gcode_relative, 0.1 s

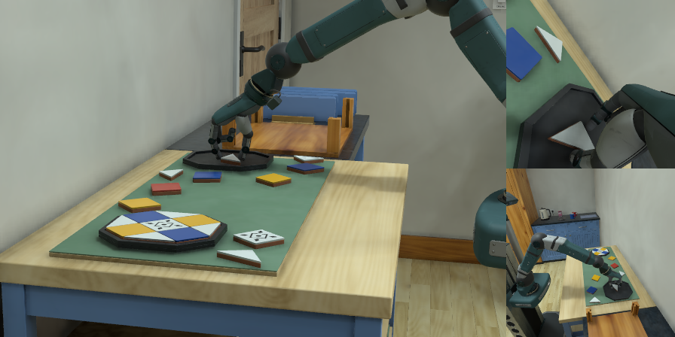R 691 12 34, 4 -18 -98, 97 25 0, 20, tips 15 23 124, 15 72 126, 6 44 69. Camera -49 1632 408, 38 -90 -22, -92 -39 2

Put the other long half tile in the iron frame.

G91 G1 X0.0 Y0.1 Z3.9 A0.0 B0.0 C0.0 S20.5
M100 (middle) 0.0 -0.5 1.7
